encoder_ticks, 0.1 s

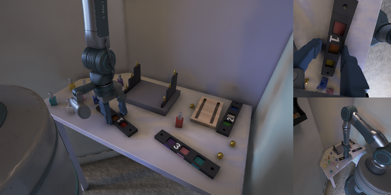R joints 3 58 130 0 -8 -72, 386 -17 13, 0 0 -100, -94 35 0, 56. Torso joints 293. Camera 7 -354 475, 73 35 -59, 42 -91 -1
2080,2710,3523,2043,1959,1229,56,293

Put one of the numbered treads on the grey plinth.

2080,2714,3520,2043,1958,1231,56,293
